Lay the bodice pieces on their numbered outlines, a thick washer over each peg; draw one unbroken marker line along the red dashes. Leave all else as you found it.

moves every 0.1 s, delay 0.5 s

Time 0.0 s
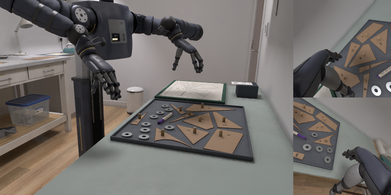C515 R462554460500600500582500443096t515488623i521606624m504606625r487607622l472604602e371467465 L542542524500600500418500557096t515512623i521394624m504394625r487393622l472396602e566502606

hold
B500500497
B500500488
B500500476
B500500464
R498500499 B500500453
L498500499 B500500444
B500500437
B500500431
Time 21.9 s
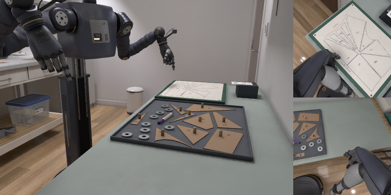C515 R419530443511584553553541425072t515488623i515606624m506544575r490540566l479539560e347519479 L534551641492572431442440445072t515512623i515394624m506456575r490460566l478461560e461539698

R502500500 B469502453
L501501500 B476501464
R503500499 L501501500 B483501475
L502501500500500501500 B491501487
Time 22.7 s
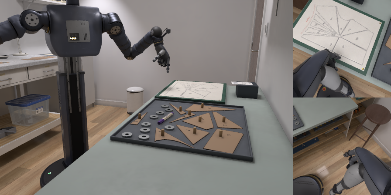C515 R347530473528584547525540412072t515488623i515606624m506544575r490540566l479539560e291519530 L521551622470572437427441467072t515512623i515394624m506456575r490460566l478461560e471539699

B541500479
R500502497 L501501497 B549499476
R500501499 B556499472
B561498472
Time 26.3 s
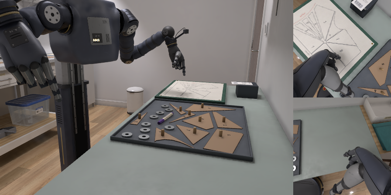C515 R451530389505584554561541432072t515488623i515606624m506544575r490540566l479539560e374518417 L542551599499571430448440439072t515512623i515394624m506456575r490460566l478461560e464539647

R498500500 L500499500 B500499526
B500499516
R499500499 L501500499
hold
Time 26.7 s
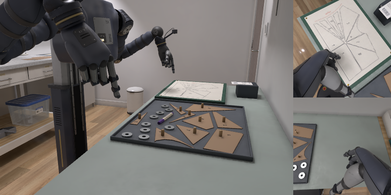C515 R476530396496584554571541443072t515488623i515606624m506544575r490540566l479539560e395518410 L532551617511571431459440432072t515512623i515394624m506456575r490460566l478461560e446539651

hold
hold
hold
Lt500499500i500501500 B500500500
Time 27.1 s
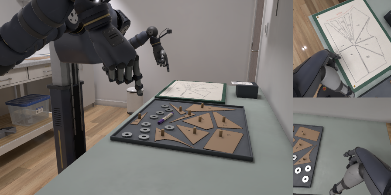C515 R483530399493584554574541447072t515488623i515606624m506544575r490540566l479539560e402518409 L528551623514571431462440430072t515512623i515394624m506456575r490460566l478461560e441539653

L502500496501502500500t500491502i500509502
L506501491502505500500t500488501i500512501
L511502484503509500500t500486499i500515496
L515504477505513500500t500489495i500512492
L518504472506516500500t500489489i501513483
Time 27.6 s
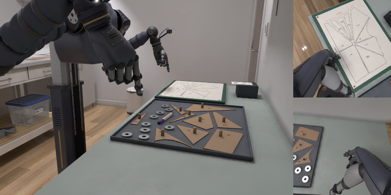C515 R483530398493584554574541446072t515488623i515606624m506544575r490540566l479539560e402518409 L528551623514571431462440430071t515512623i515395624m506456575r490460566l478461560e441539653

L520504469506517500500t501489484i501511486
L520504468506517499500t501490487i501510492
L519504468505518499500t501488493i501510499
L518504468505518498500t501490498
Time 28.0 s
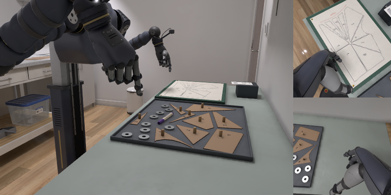C515 R483530398493584554574541446072t515488623i515606624m506544575r490540566l479539560e402518409 L532552616505575434453443432046t515495623i515414621m506456575r490460566l478461560e449536656

L517504468505518498500t501490499i501505500e544467509
L517504468505518498500t499500500i500502499
L516504469505517497500t500497498i501508496m500500498r500500498l501499498
L513503475504513497500t500501500i500502500m500501500r500500499l501500500e538459499
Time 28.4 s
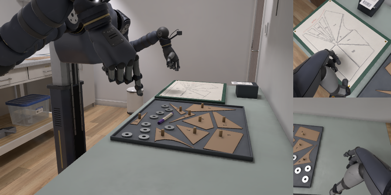C515 R483530398493584554574541446072t515488623i515606624m506544575r490540566l479539560e402518409 L540554602489580442436449442024t517482607i517428608m506456575r490460566l478461560e467528662

L509502483502510498500t501497500m500500501e525482494
L508502485501508498500t500496499i500503500m501500500l500500501
L508502484501508498500t500499500i500499500m500499500r500500501
L511503477503512497500t500500501
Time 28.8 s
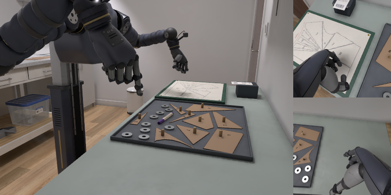C515 R483530398493584554574541446072t515488623i515606624m506544575r490540566l479539560e402518409 L546557589477586454421456458014t517475606i518434607m506456574r490460566l479461559e488510665

L513505471504516496500t500501501
L514505468504518496500
L514504468504518496500
L513504468504518495500
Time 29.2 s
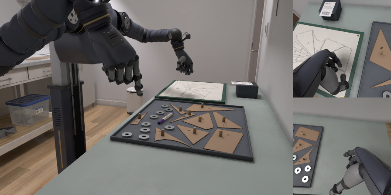C515 R483530398493584554574541447072t515488623i515606624m506544575r490540566l479539560e402518409 L550558582473588460414459468009t517471605i518437607m507456574r490460566l479461559e497511661

L512505469503518494500
L512505470503517494500
L511505470503517495500
L511505470502518494500
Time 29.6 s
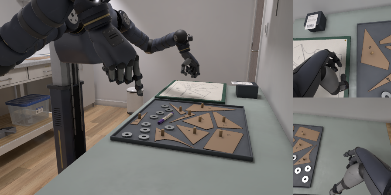C515 R483530398493584554574541446072t515488623i515606624m506544575r490540566l479539560e402518409 L556560569470591473407466489012t517472607i518434607m506456574r490460566l479461560e507526648

L511505470501518494500
L510504471501517494500
L509504471501517494500
L509505471501517494500
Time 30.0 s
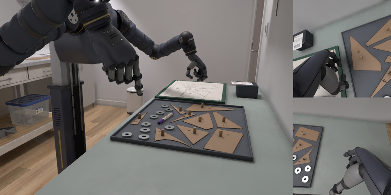C515 R483530398493584554574541446072t515488623i515606624m506544575r490540566l479539560e402518409 L561562556471595486405473513012t517472607i518434607m506456574r490460566l479461560e515533635

L509505471501518494500
L508505471500518493500
L508505472499517493500
L507505472499517494500
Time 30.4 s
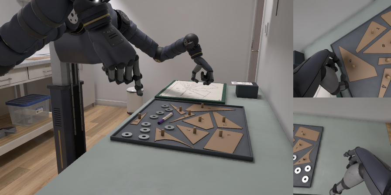C515 R483530398493584554574541446072t515488623i515606624m506544575r490540566l479539560e402518409 L566565543477597495410481539012t517472607i518434607m506456574r490460566l479461560e521535625

L507505472499518494500
L507505473498518494500
L506505473498517494500
L506505473498517495500
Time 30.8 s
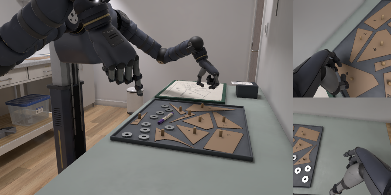C515 R483530398493584554574541446072t515488623i515606624m506544575r490540566l479539560e402518409 L570567531486599501422489561012t517472607i518434607m506456574r490460566l479461560e524536616

L506505473498517496500
L506505474498517497500
L506505474498517498500
L505505473499517499500
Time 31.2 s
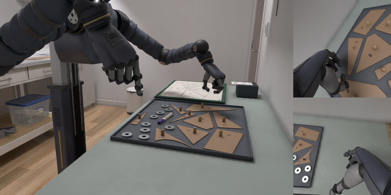C515 R483530398493584554574541446072t515488623i515606624m506544575r490540566l479539560e402518409 L573569518495600502441496580012t517472607i518434607m506456574r490460566l479461560e527536608

L505505473500516500500
L505505474500516500500
L505505475500516500500
L503506477500515500500
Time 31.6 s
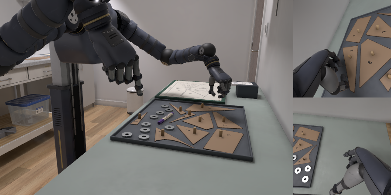C515 R483530398493584554574541446072t515488623i515606624m506544575r490540566l479539560e402518409 L576572506500600500464500593012t517472607i518434607m506456574r490460566l479461560e530535598

L502507481499512500500
L502514488499508499500
L501520494500504499500
L500520499
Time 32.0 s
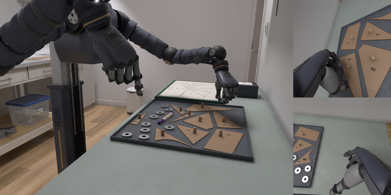C515 R483530398493584554574541446072t515488623i515606624m506544575r490540566l479539560e402518409 L578574495500600500488500599012t517472607i518434607m506456574r490460566l479461560e532532583

L500514500
L500507500
L500502500
hold
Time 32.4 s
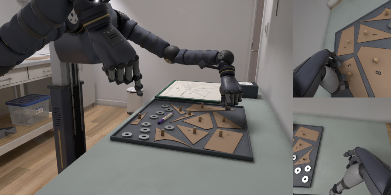C515 R483530398493584554574541447072t515488623i515606624m506544575r490540566l479539560e402518409 L579580489500600500501500600012t517472607i518434607m506456574r490460566l479461560e532531573

hold
L500506500
L500512500
L500515500
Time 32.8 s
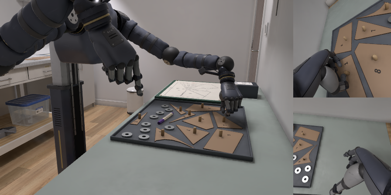C515 R483530398493584554574541447072t515488623i515606624m506544575r490540566l479539560e402518409 L579584488500600500501500600012t517472607i518434607m506456574r490460566l479461560e531532572

L500513501
L500508501
hold
hold
Lt500496500i500504501
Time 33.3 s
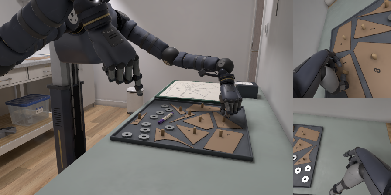C515 R483530398493584554574541447072t515488623i515606624m506544575r490540566l479539560e402518409 L579588488500600500501500600012t517472607i518434607m506456574r490460566l479461560e530533571

Lt500495500
Li500505500
Li501506500
Lt500499500i501506500
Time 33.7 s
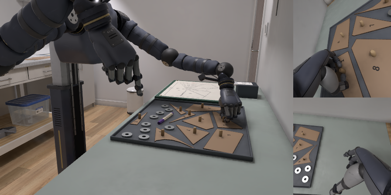C515 R483530398493584554574541447072t515488623i515606624m506544575r490540566l479539560e402518409 L579591489500600500501500600012t517472607i518434607m506456574r490460566l479461560e529533570

Lt500498500i501505500
Lt500502499i500501499
Lt500500498i500502498m500500498r500500498l500500499
Lm500500497r500500497l500500498
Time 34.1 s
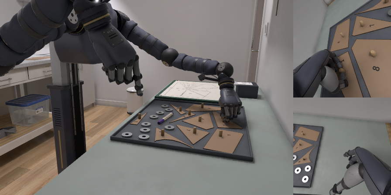C515 R483530398493584554574541447072t515488623i515606624m506544575r490540566l479539560e402518409 L579590489500600500501500600004t517467607i518440608m506456574r490460566l479461560e529533570

Lt500497499m500500497r500500497l500500497
Lm500500497r500500497
Li500502500r500499498l501499498
hold
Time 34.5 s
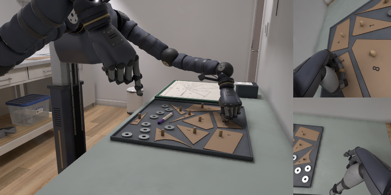C515 R483530398493584554574541447072t515488623i515606624m506544575r490540566l479539560e402518409 L579590489500600500501500600004t517468606i519443608m506456574r490460566l479461559e529533570

L500499500r500499499
L500494500
L500486500
L500473500t501500500
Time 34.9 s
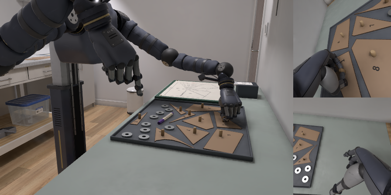C515 R483530398493584554574541447072t515488623i515606624m506544575r490540566l479539560e402518409 L579591489500600500501500600002t517466606i518443608m506456570r490460562l479461556e529533571

L500463501e509488511
L500461502
L499465504
L498476512
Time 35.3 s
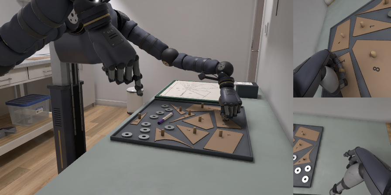C515 R483530398493584554574541447072t515488623i515606624m506544575r490540566l479539560e402518409 L579588489500600500501500600002t517466606i518443609m506456569r490459562l479460556e530533571

L497488524
L494496537499501501500
L493499547499502501500
L493500553
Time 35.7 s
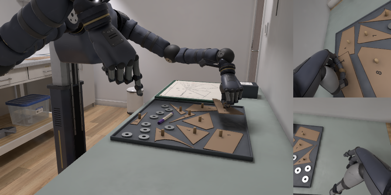C515 R483530398493584554574541447072t515488623i515606624m506544575r490540566l479539560e402518409 L578572489500600500501500600002t518467606i518443608m506456569r490459562l479460556e533528576

L492500553500501500500
L492500553500501500500e489501550
L491500554500502501500
L492500554499502501500
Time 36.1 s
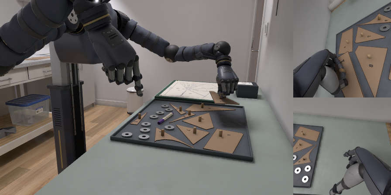C515 R483530398493584554574541447072t515488623i515606624m506544575r490540566l479539560e402518409 L576569504500600499502501600002t518467606i518443608m506456569r490459562l479460556e533531591

L492501554
L492500554500501501500
L491500553500502501500
L491500553
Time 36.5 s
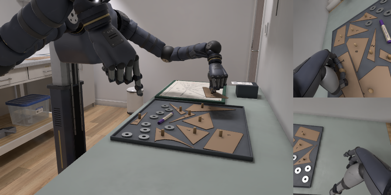C515 R483530398493584554574541447072t515488623i515606624m506544575r490540566l479539560e402519409 L573568528501600499504501600002t518467606i518443608m506456569r490459562l479460556e528532613

L492500554
L492500554500501500500
L491500553499502501500
L491500553
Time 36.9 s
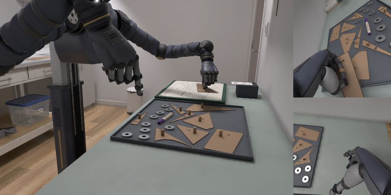C515 R483530398493584554574541447072t515488623i515606624m506544575r490540566l479539560e402518409 L570569551500600498506502600002t518467606i518443608m506456569r490459562l479460556e520529632

L492501553500501500500e478472528
L491501553500501500500e479466526
L491500554500501501500
L491499554500501501500
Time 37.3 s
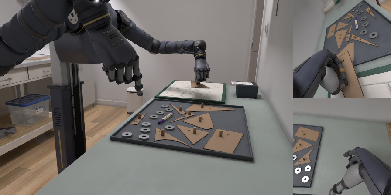C515 R483530398493584554574541447072t515488623i515606624m506544575r490540566l479539560e402518409 L566569575500600497508503600002t518467606i518443608m506456569r490459562l479460556e509522648

L491500554500502500500
L491500553500502500500
L490500553
L490501553499501501500t499499499i501503498
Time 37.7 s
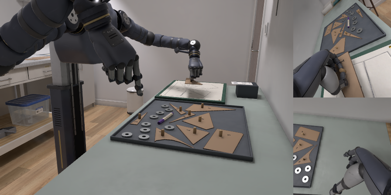C515 R483530398493584554574541447072t515488623i515606624m506544575r490540566l479539560e402518409 L562569598500600496509504599002t518467606i518443608m506456569r490459562l479460556e500508660

L491500553
L491501550500502500500
L492502545
L493510533
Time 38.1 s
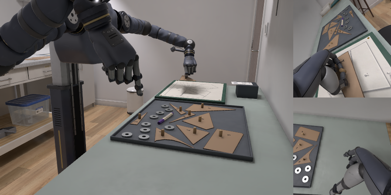C515 R483530398493584554574541447072t515488623i515606624m506544575r490540566l479539560e402518409 L558569622500600496511504599002t518467606i518443608m506456569r490459562l479460556e495491665

L495518520
L498528509
L500532503
L500526500
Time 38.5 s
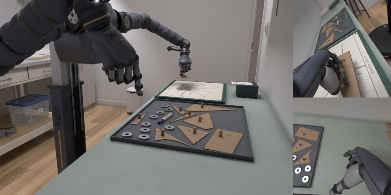C515 R483530398493584554574541447072t515488623i515606624m506544575r490540566l479539560e402518409 L555569644500600495513505599002t517466606i519443608m506456569r490459562l479460556e495484665

L500517499
L500508499500500500500
hold
hold
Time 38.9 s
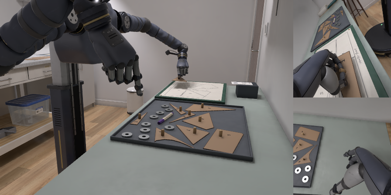C515 R483530398493584554574541447072t515488623i515606624m506544575r490540566l479539560e402518409 L554580650499600495514505599002t517466606i519443608m506456569r490459562l479460556e495494665

hold
L500503501502500499500
L501506501503499498500
L501506500502499498500
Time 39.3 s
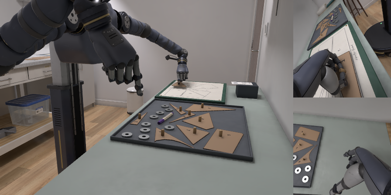C515 R483530398493584554574541447072t515488623i515606624m506544575r490540566l479539560e402518409 L554585649499600494514506599002t517466606i519443608m506456569r490459562l479460556e495499664

L500505500
hold
hold
L500500500
hold
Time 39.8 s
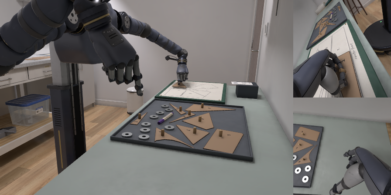C515 R483530398493584554574541447072t515488623i515606624m506544575r490540566l479539560e402518409 L554586650501600497513503599002t517466606i519443608m506456569r490459562l479460556e495499664

Lt500499500i500502499
L500500500t500500501i500501500
Lt500501500i500499500
Lt500502500i500498500
Lt500504499i500497499
Lt500505501i500496500
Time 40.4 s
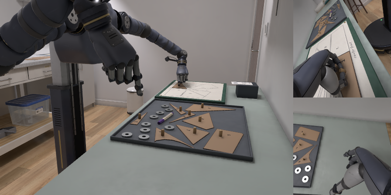C515 R483530398493584554574541447072t515488623i515606624m506544575r490540566l479539560e402518409 L554587650501600497513502599002t517466606i519443608m506456569r490459562l479460556e495499664

Lt500503500i499493500m500500502r500500502l500500502
Li499495500m500500503
Lm500500504r500500502
Lr500500502l500500502
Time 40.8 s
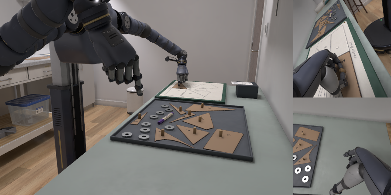C515 R483530398493584554574541447072t515488623i515606624m506544575r490540566l479539560e402518409 L554587650502600497513502599005t517469606i519441608m506456569r490459562l479460556e495499664

hold
Ll500501501
L500501500r500501501
Ll500501501
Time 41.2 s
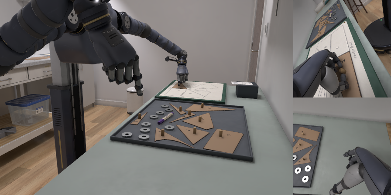C515 R483530398493584554574541447072t515488623i515606624m506544575r490540566l479539560e402518409 L554587650502600497513502599011t517472606i518435608m506456572r490459563l479460557e495499664

L500500500
hold
hold
L500494500
L500488499
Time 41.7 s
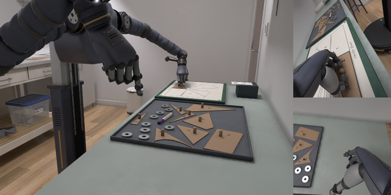C515 R483530398493584554574541447072t515488623i515606624m506544575r490540566l479539560e402518409 L554588650501600497513502599011t517472606i518435608m506456574r490460566l478461559e495499664

L501483496
L502482490
L506487478500501500500
L510495466
L512499456500501500500
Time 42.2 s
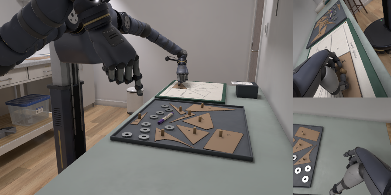C515 R483530398493584554574541447072t515488623i515606624m506544575r490540566l479539560e402518409 L554585650502600497513502599011t517472606i518435608m506456574r490460566l478461560e495497664

L513499450500502500500
L512500448500502500500
L512500448
L510499448500501500500
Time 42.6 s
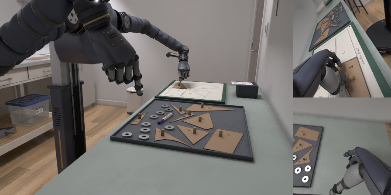C515 R483530398493584554574541447072t515488623i515606624m506544575r490540566l479539560e402518409 L557580640501600498514502599011t517472606i518435608m506456574r490460566l478461560e495494664

L509500448500502500500
L508500449
L507500449500501500500
L505500449500502500500
